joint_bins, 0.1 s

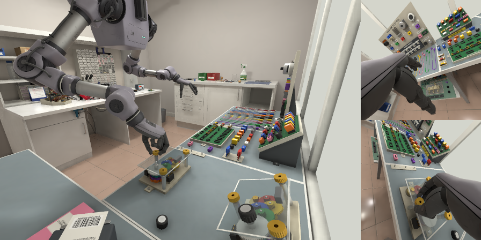R joints -36 33 117 35 -42 -12, 285 -355 86, -1 0 -100, 92 39 -1, 18, tips 15 31 124, 22 64 125, 5 64 125, -11 40 59, -27 39 54. L joints -46 20 133 -4 -36 23, 289 320 189, 24 0 -97, -97 0 -24, 96, tips 15 12 123, 26 -105 124, 5 -106 125, -16 -106 122, -40 -102 103. Torso joints 575. Base. Camera 503 -867 391, -22 92 -31, 97 22 -1

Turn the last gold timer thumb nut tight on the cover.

130 110 126 87 122 171 7 128 128 128 128 128 128 128 128 128 128 128 128 128 128 128 128 128 128 128 128 128 255 128 128 128 128 128 128 128 128 128 128 128 128 128 128 128 128 128 128 128
